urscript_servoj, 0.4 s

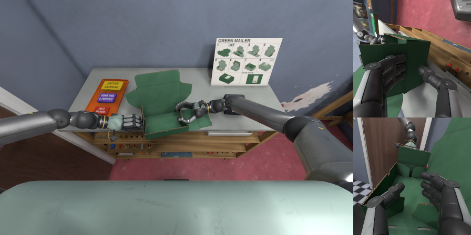R joints 53 38 -81 74 -31 58 107, 506 -10 909, -20 98 -7, 94 21 26, 35, tips 0 -26 144, 23 26 146, 0 27 146, -23 29 146. L joints 77 78 -112 115 -19 23 49, 439 203 895, 18 -80 -57, -13 56 -82, 26, tips 0 21 142, 23 -23 144, 0 -23 144, -23 -23 144. Torso joints 754. Base. Head 0 57. Camera 122 2 1467, 54 0 -84, 0 -100 0
servoj([0.9269, 0.6569, -1.4192, 1.2973, -0.5480, 1.0121, 1.8708]) # right
rq_move(185) # right
set_thumb([0.000, -0.026, 0.144]) # right
set_index([0.023, 0.026, 0.146]) # right
set_middle([0.000, 0.027, 0.146]) # right
set_ring([-0.023, 0.029, 0.146]) # right
servoj([1.3409, 1.3579, -1.9513, 2.0027, -0.3364, 0.3973, 0.8477]) # left
rq_move(203) # left
set_thumb([0.000, 0.021, 0.142]) # left
set_index([0.023, -0.023, 0.144]) # left
set_middle([0.000, -0.023, 0.144]) # left
set_ring([-0.023, -0.023, 0.144]) # left
set_torso([0.754])
set_base([0.000, 0.000, 0.0000])
set_head([-0.0004, 0.9938])

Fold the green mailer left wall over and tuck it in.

servoj([0.9156, 0.6511, -1.4237, 1.2852, -0.5416, 1.0189, 1.8616]) # right
rq_move(180) # right
set_thumb([0.000, -0.028, 0.145]) # right
set_middle([0.000, 0.026, 0.146]) # right
set_ring([-0.023, 0.027, 0.146]) # right
servoj([1.3300, 1.3382, -1.9519, 1.9991, -0.3222, 0.3806, 0.8520]) # left
rq_move(154) # left
set_thumb([0.000, 0.032, 0.145]) # left
set_index([0.023, -0.035, 0.147]) # left
set_middle([0.000, -0.035, 0.148]) # left
set_ring([-0.023, -0.035, 0.147]) # left
set_base([0.000, 0.000, -0.0004])
